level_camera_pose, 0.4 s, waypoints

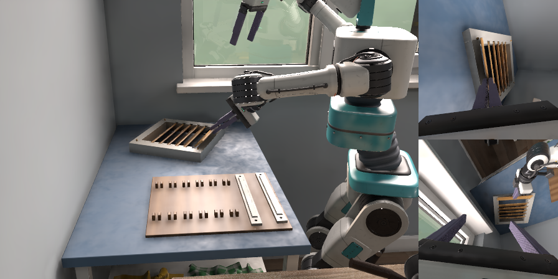R 127 184 1470, -29 94 18, -54 0 -84, 128. L 20 498 1334, -72 64 28, -60 -77 21, 5. Base. Camera 572, 0 38 93, 100 0 0
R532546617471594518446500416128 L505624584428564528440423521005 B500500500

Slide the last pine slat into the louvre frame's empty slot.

L503627584429565528439424521000
